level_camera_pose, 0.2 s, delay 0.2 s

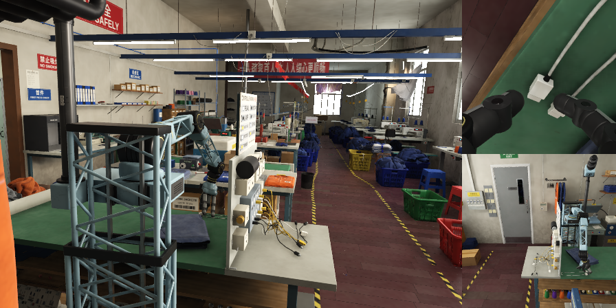R -157 659 1984, -28 96 -5, 35 5 -93, 32, tips 0 -29 176, 30 116 165, 0 26 178, -30 125 157. Base. Camera 702, 0 15 99, 100 -3 0
R461665746472596495535505407032t500500500i500500500m500500500r500500500 B500500500

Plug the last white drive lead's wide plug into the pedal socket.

R460667746472596495535505407032i500507494
